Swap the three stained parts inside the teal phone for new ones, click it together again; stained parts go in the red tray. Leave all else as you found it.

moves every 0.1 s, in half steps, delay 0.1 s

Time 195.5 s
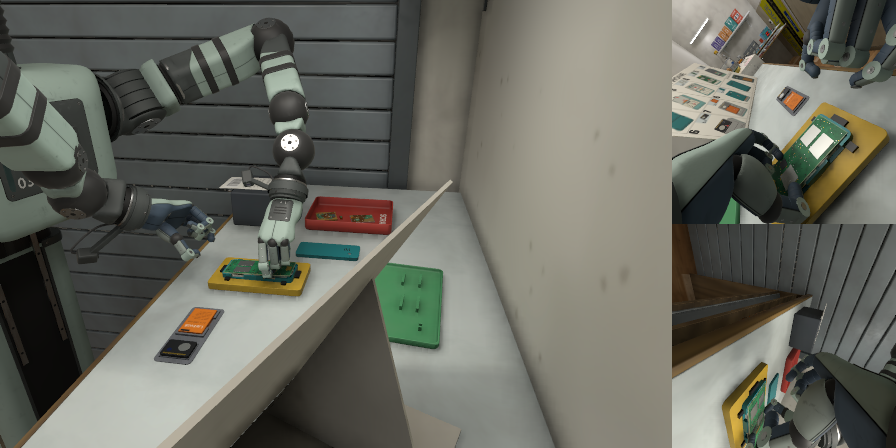C523 R444581406576565489514501599028t513511590i513567592m505537562r492534555e411494339 L470590405497600500514500599022t513484591i514438592m506462554r492464548e461505487

L498502498t500498499i500502499m500501502r500501502
Lt499502500i500497500m500501505r500502505
Lt498505500i499494500m500501507r500502507
Li499493500m500500506
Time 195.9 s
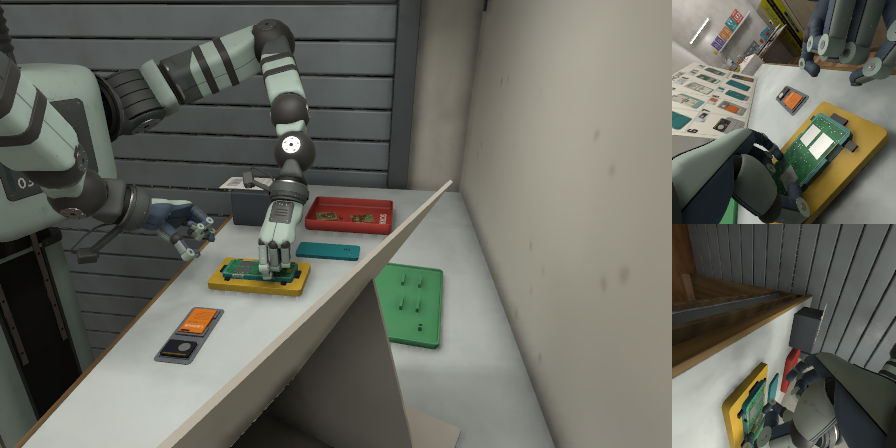C523 R443581407576565489514501599028t513511590i513567592m505537562r492534555e411494339 L470591405497600500514500599021t513484590i514438591m506463557r492466551e462506487

Lt498506500i499493500
Lt500504500i500498500
Lt501503500r500500501
Lt501500500
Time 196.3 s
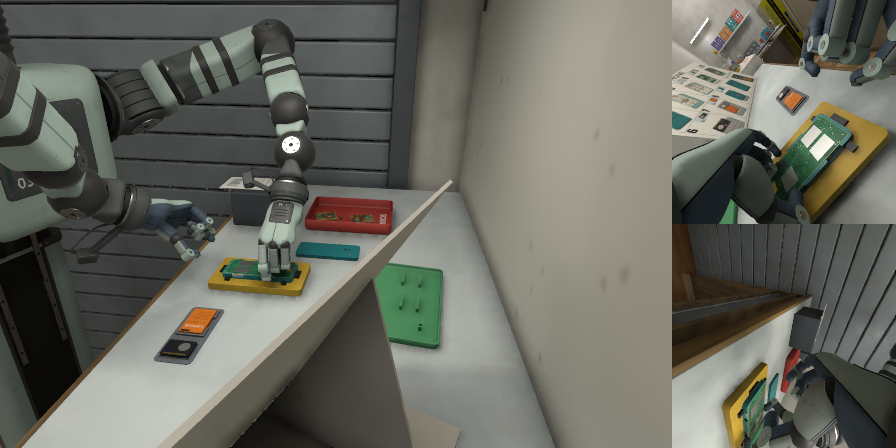C523 R444581406576565489514500599028t513511590i513567592m505537562r492534555e411494339 L470591405497600500514500599031t512491591i513432591m506463562r492466555e462506487

L498496500t501499500
L498494500
L498492500
L496490498
L496490498
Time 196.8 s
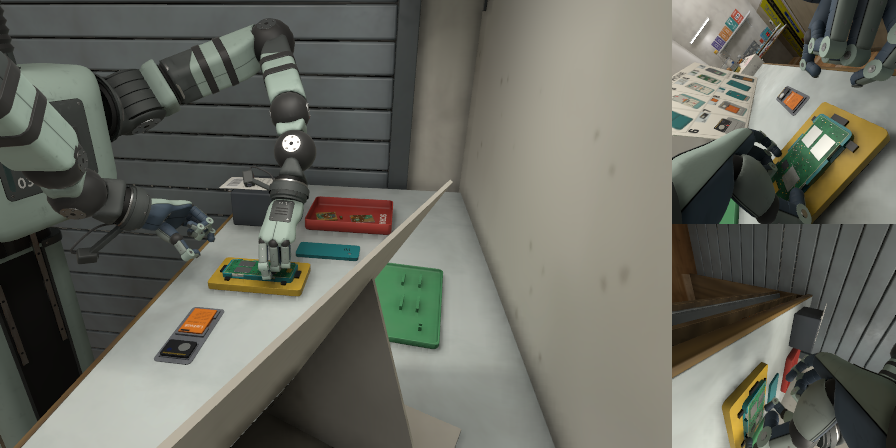C523 R443581406576565489514500599028t513511590i513567592m505537562r492534555e411494339 L470590405497600500514500599030t513490591i513432591m506463562r492466556e462505487

L498492500
L498494500
hold
hold
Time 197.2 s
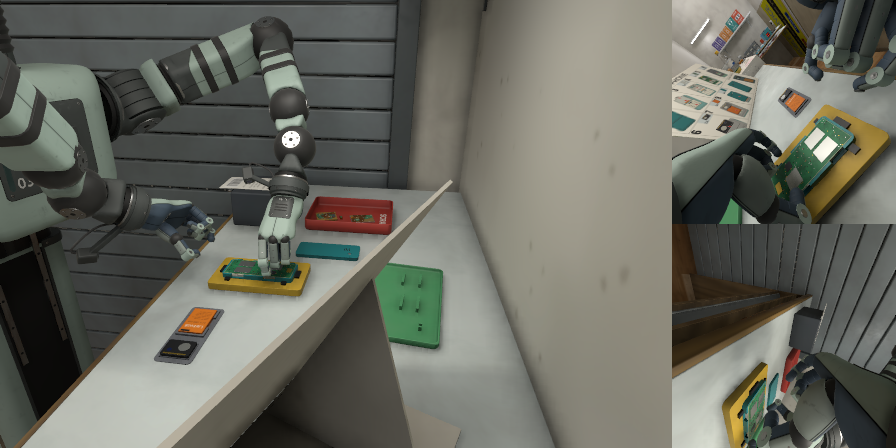C523 R443581406576565489514501599028t513511590i513567592m505537562r492534555e411494339 L470588405497600500514500599030t513490591i513432591m506463562r492466556e461505487

hold
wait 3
L486502502500500498500t500496500i500503500e501506508
L474504503500498496500t501493500i501507500e499506512
L470504503499498494500t501490500i501510500
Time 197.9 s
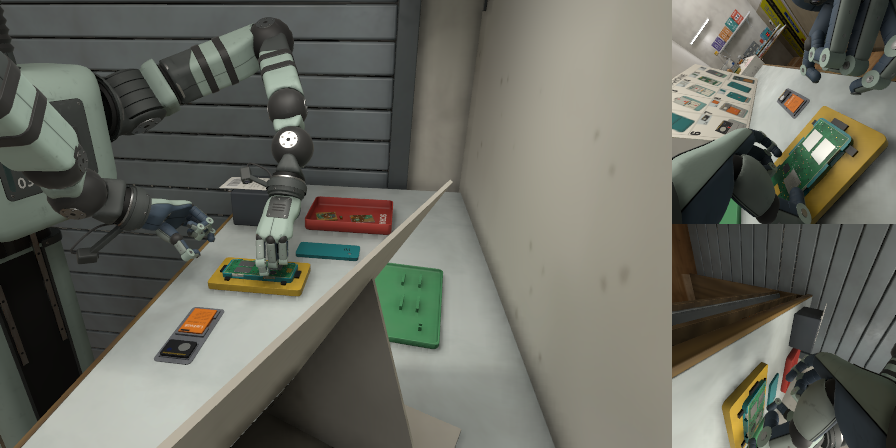C523 R444581406576565489514500599028t513511590i513567592m505537562r492534555e411494339 L468589405497600500514500599028t513488591i513433591m506463562r492466556e461505488

L476502503t501494500i500502500
L486502502t501491498i501508497m500500499r500500498
L494500501t500503500i500502500m500500501r499500500
Lt500502500i500504501r500500501
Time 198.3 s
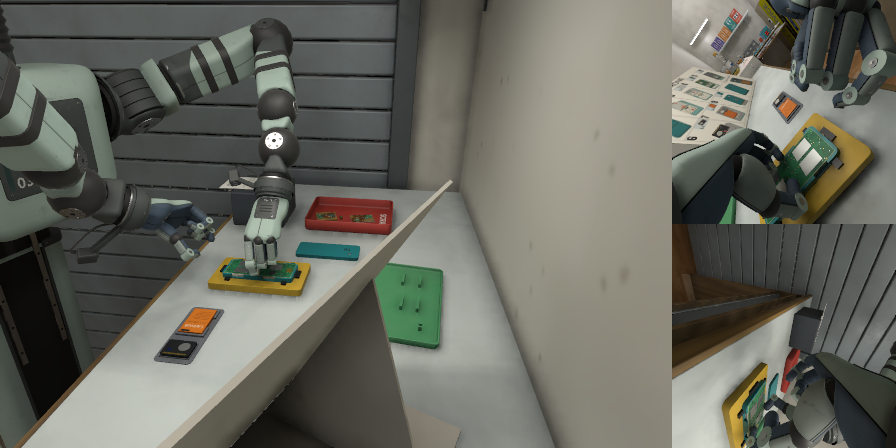C523 R443581406576565489514500599028t513511590i513567592m505537562r492534555e411494339 L465589406500600500513500599016t514480591i514439591m506463562r492466555e461505489

L498500500500500498500t500501501m500500501r500500501
L498504498t500497500
L498508498t500497499i500503499
L498510498t501489496i502511495m500500498r500500498
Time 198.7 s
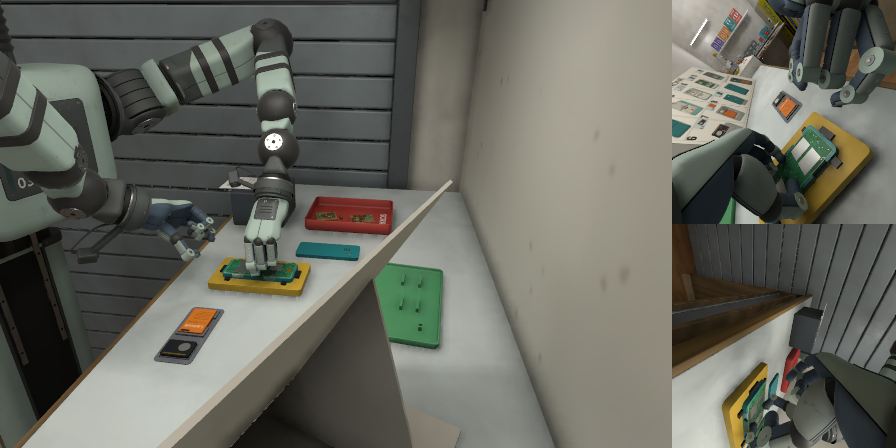C523 R443581406576565489514500599028t513511590i513567592m505537562r492534555e411494338 L465590406500600500513500599014t514479591i514444592m506463563r492466556e461505489

L498514500t501494498i501507497m500500497
L496516502i501504499r500500497
L496516502i499498501m500500497
L496516502t500501502i499497502m500500497r500500498
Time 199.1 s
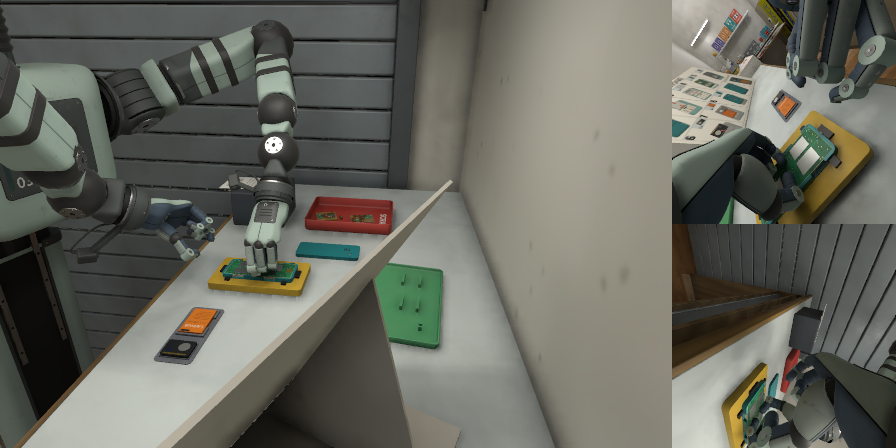C523 R443581407576565489514501599028t513511590i513567592m505537562r492534555e411494338 L465591405501600499513501599004t514473587i516451588m506463560r492466553e461506489

Lt500502503i499496503m500500498r500500498
L498504502t500504503i499495503m499500500r500500499
L498494502502500502500t500507503i499492503m500501503r500500502
L508488499502500504500t499509503i498490503m500500504r500500504
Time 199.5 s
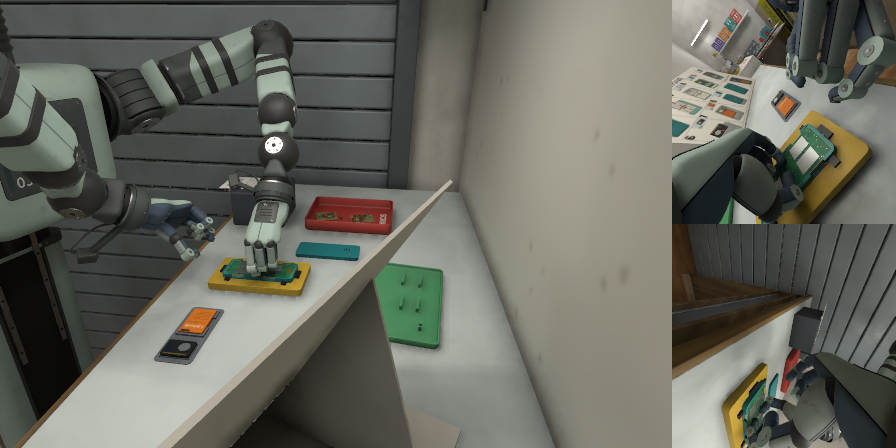C523 R443581407576565489514500599028t513511590i513567592m505537562r492534555e411495338 L465591406500600500513500599005t514473588i515449589m505463558r492466551e461506489

L520484496500502504500i499492502m500501503
L521484494500502504500t500504501i499496501m500500502
L517490494500502504500t500501500m500500501
L510494497
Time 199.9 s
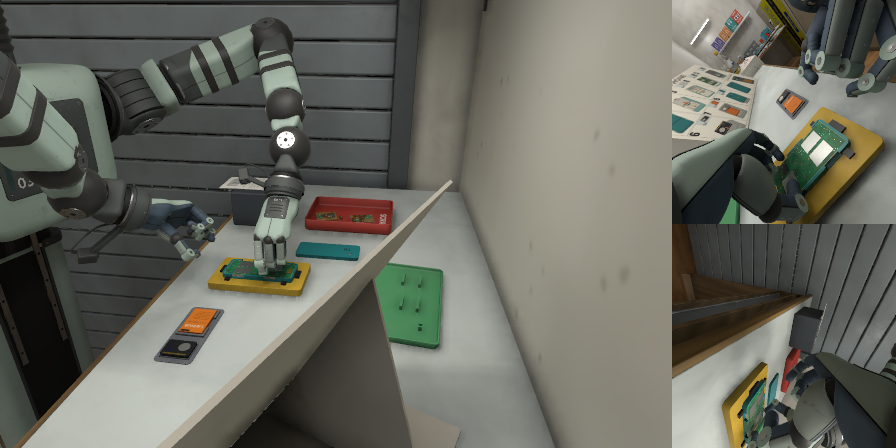C523 R444581406576565489514501599028t513511590i513567592m505537562r492534555e411494338 L469589405497600500514500599017t514481591i514440591m505464562r492466555e461505488

hold
hold
hold
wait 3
L498486498t500504500i500497500
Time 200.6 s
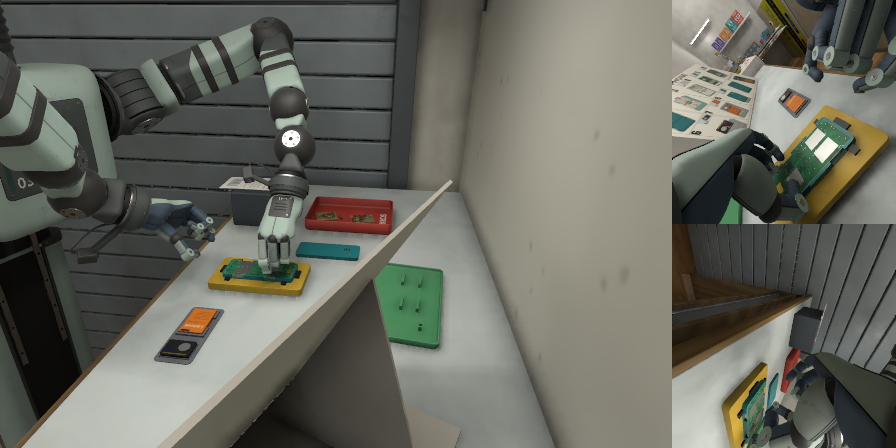C523 R443581406576565489514501599028t513511590i513567592m505537562r492534555e411494339 L470588405496600500515500599017t514481590i514440592m505464562r492466555e461505488

L493474495500506500500t500505500i500495500
L481478478502528500500
L472492461504552502500
L464502448504568504500
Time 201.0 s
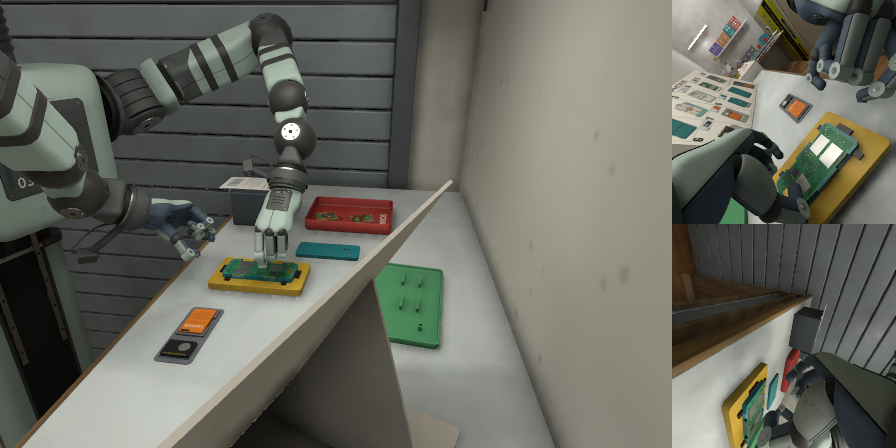C523 R443581407576565489514501599028t513511590i513567592m505537562r492534555e411494339 L468585403496600501523500597023t514485590i514436592m505464562r492466555e461503485

L459504442504576504500e516494390
L455504442504580504500e509498378
L454502443504580504500e496498370
L454502443504580502500e483498363
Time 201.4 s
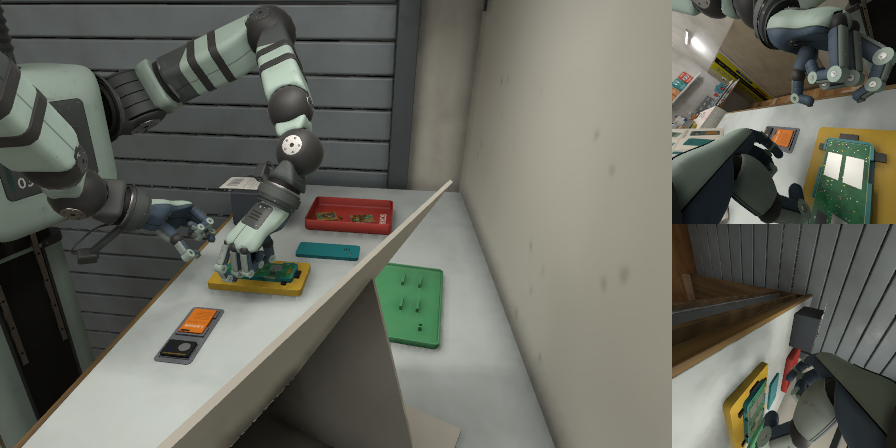C523 R444581406575565489514500599028t513511590i513567592m505537562r492534555e411494339 L461586392496600506569498572024t514486590i514435592m505464562r492466555e464501463

L455502442506580501500
L460504446506578503500
L463508452504576504500
L468512461502562502500
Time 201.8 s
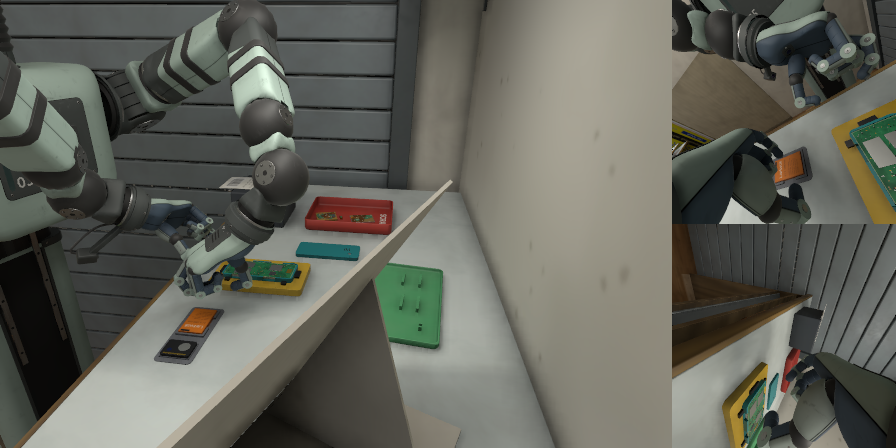C523 R443581406576565489514500599028t513511590i513567592m505537562r492534555e411494339 L452586380499599512598499522024t514486590i514435592m505464562r492466555e458500434

L472516469502546502500
L482520480502524500500
L489522489
L496514498500500500500
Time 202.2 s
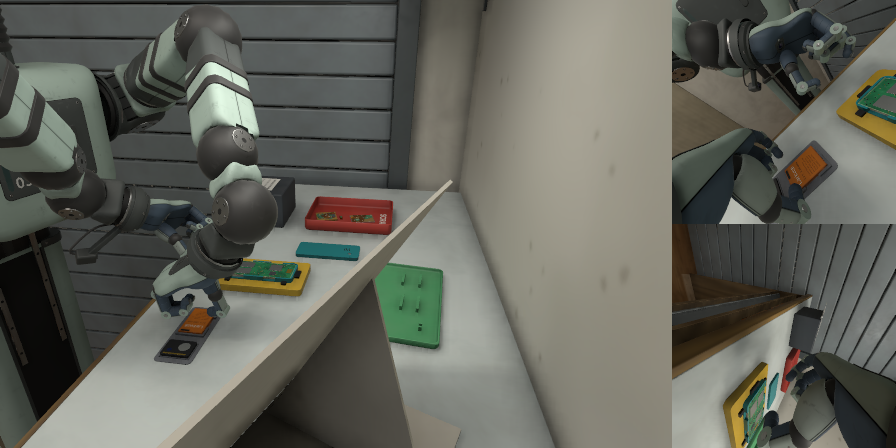C523 R443581406576565489514500599028t513511590i513567592m505537562r492534555e411494339 L447589373501599514599500488024t514486590i514435592m505464562r492466555e449504418

hold
hold
hold
hold
hold
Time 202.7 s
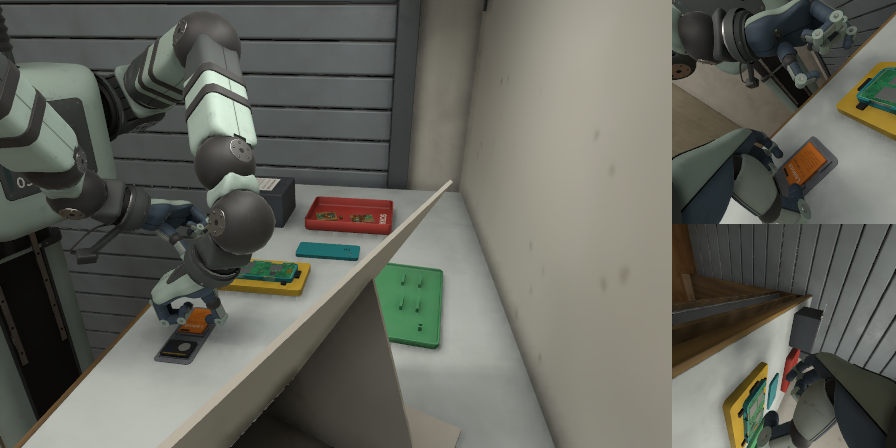C523 R443581406576565489514500599028t513511590i513567592m505537562r492534555e411494338 L447592372502599514599500487024t514486590i514435592m505464562r492466555e449505417

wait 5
L498500504
hold
hold
hold
L498506502
L498514502
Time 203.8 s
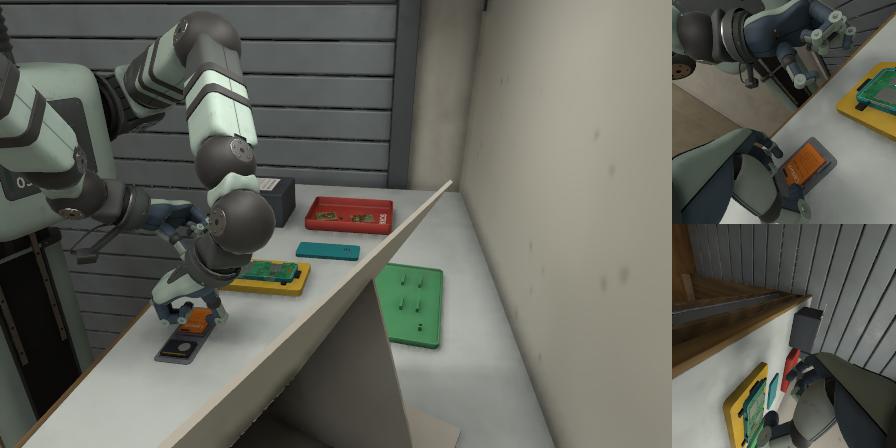C523 R443581406576565489514500599028t513511590i513567592m505537562r492534555e411494338 L447592373502599514599500487024t514486590i514435592m505464562r492466555e449505417

L498518500
L498516500
L498510500
hold
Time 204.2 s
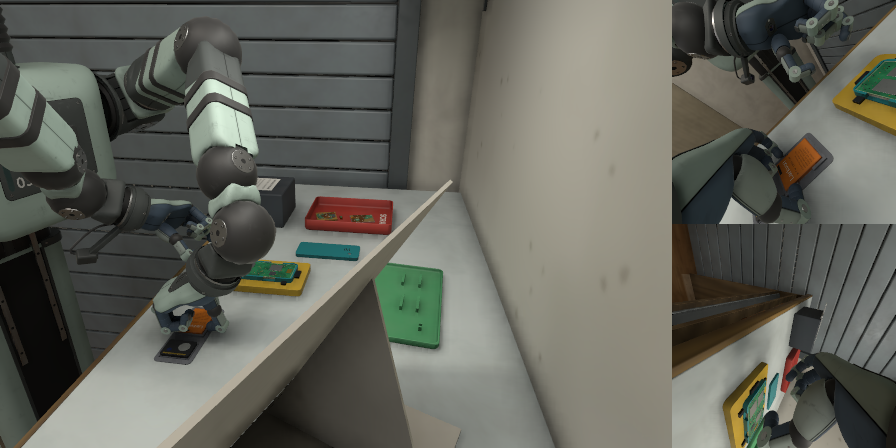C523 R443581406576565489514500599028t513511590i513567592m505537562r492534555e411494338 L447595373502599514599500487024t514486590i514435592m505464562r492466555e449507416

L498502502i499500500
hold
Lt499501500
Lt499501501
hold
Lt500501501
Lt499501501
hold
Li499500501
hold
L498500502t500499501i500501501
Lt500496500i500505500
Li501505500
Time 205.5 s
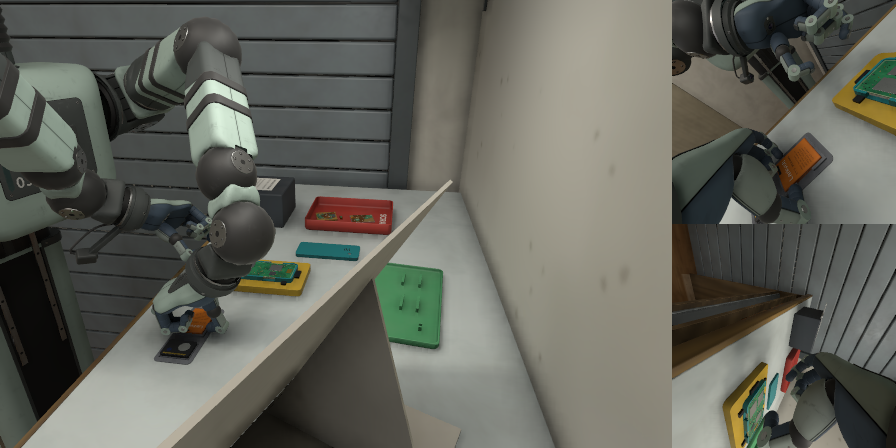C523 R443581406576565489514500599028t513511590i513567592m505537562r492534555e411494338 L446595373502599514599500487024t513486591i513435592m505464562r492466555e449507416

Lt500496500
Lt500499499i500502499
Lt500497499i500504498m500500498r500500498
Lm500500497
Lt500496499r500500497
Lm500500497
hold
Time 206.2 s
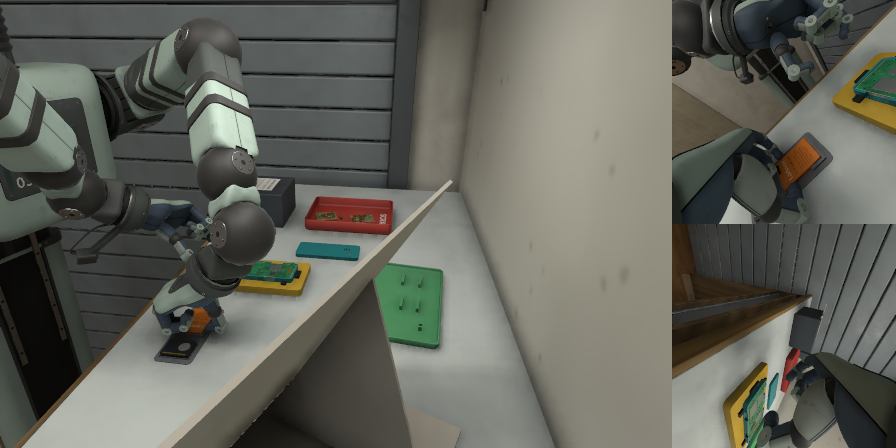C523 R443581406576565489514500599028t513511590i513567592m505537562r492534555e411494338 L447595373502599514599500487022t514485590i514437591m505464559r492466553e449507416

Li501505499m500500497r500500498
hold
L498494502
L498488502m500499499r500499498
L498484500
L498486500
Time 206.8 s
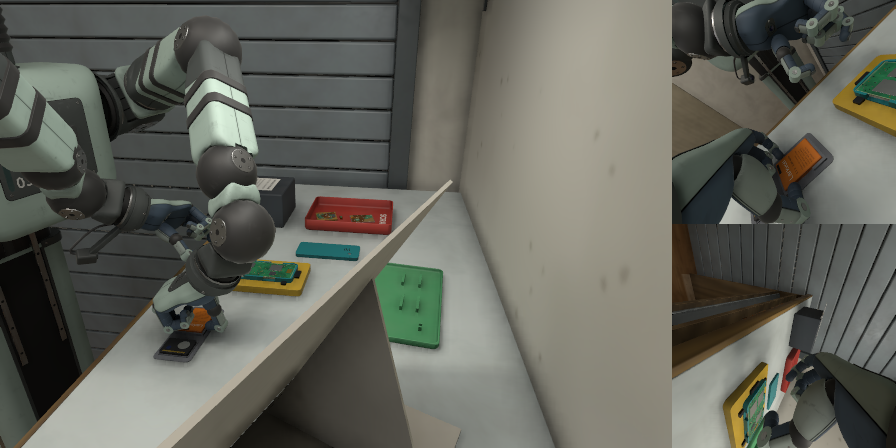C523 R443581406576565489514500599028t513511590i513567592m505537562r492534555e411494338 L446595373502599514599500487022t514485590i514437591m505464556r492466551e449506416

L498490502t500496500i500506499m500500498r500499498
hold
hold
hold
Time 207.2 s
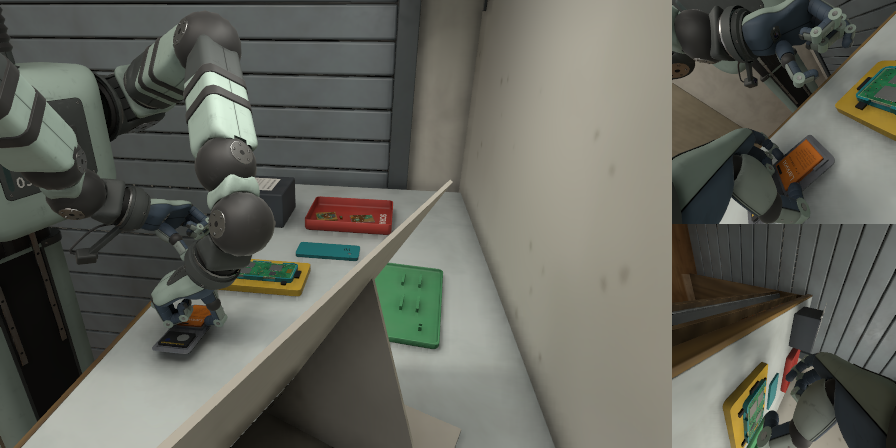C523 R443581406576565489514500599028t513511590i513567592m505537562r492534555e411494338 L446592373502599514599500487022t514485591i514438592m505463554r491465548e449505417

hold
L498488502t501495498i501505498m500499499r500499499
L500476504
L506468515500494500500
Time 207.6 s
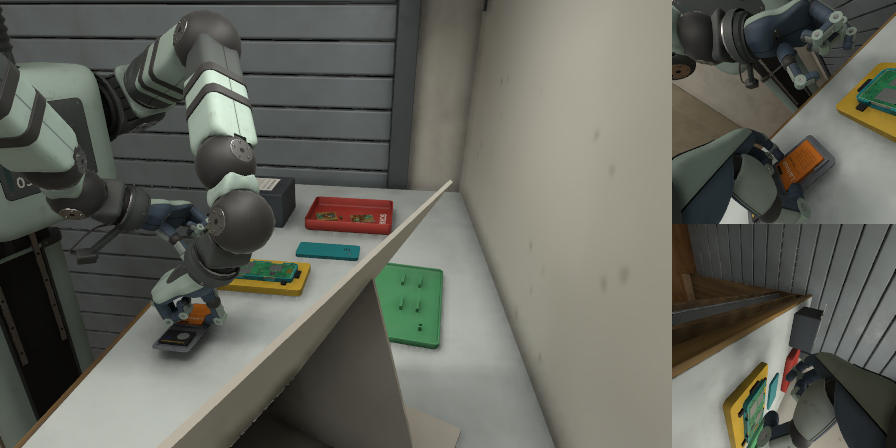C523 R443581406576565489514500599028t513511590i513567592m505537562r492534555e411494338 L447591373502599514599500487022t514485591i514438592m505462553r491464547e449505417

L511470527500482500500
L516476536502458502500
L520484540502438504500
L523492546505428506500e560512608
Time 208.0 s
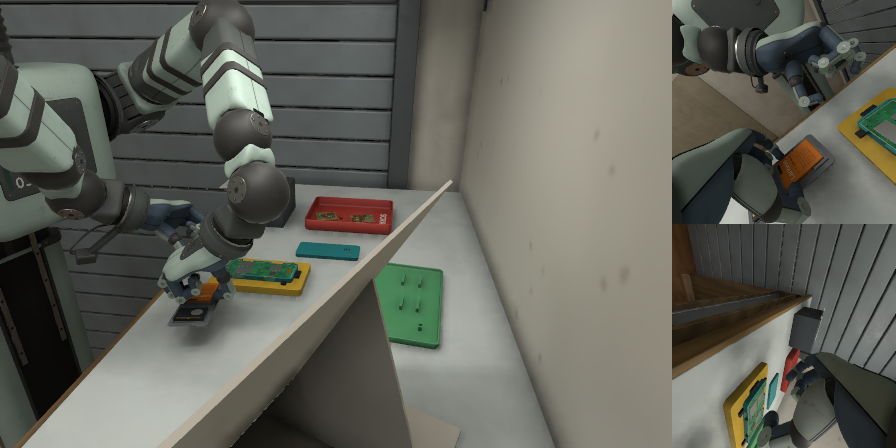C523 R443581406576564489514500599028t513511590i513567592m505537562r492534555e411494338 L449586377499599514600500502023t514485591i514438592m505462553r491463547e453500425

L524496550505426506500e553516617
L526496553504426504500e542516622
L526494553504426504500e530516624
L526496555504426504500e517518623
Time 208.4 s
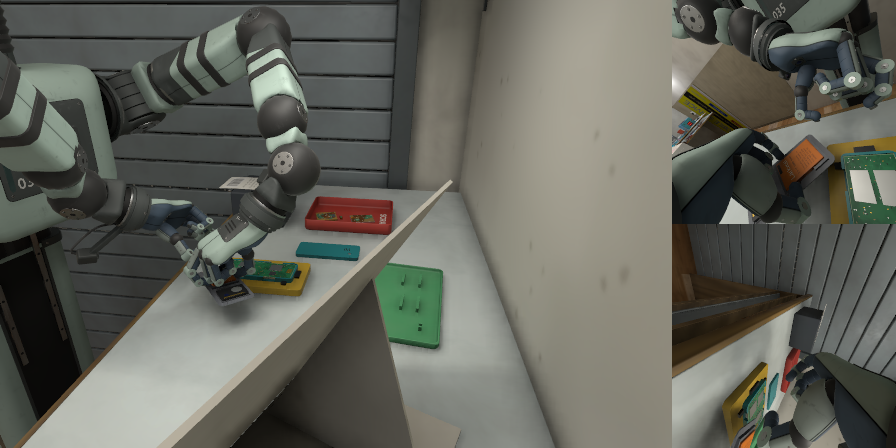C523 R443581406576565489514500599028t513511590i513567592m505537562r492534555e411494339 L454585389487598514581502558023t514485591i514438592m505462553r491463547e463502450

L526498553504428504500e505516618
L524498550504428504500e496518611
L519498544504430504500
L516500536502440502500t499495499
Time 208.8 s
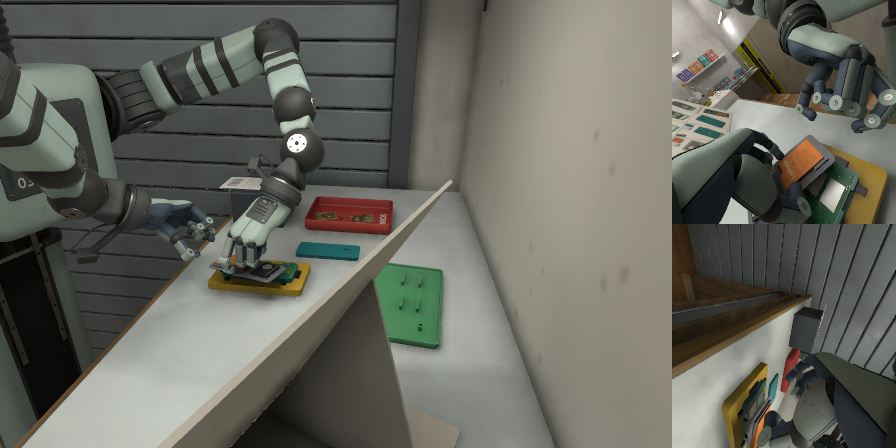C523 R443581406576565489514500599028t513511590i513567592m505537562r492534555e411494338 L459585398479597509546502589023t514485591i514438592m505462553r491463547e465506475

L511502529502454502500
L508506521502476502500
L508508515500492500500
L503506508
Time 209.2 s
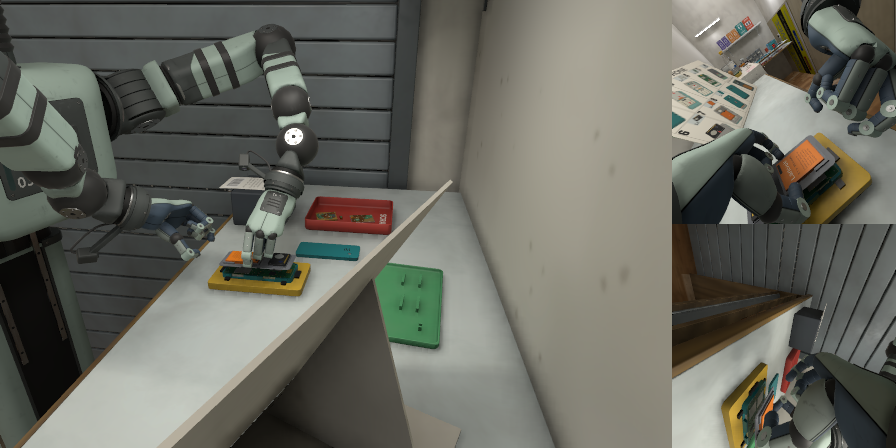C523 R443581407576565489514501599028t513511590i513567592m505537562r492534555e411494338 L462586405476597503514501599023t514485591i514438592m505462553r491463547e462508489

hold
hold
L498498500
hold
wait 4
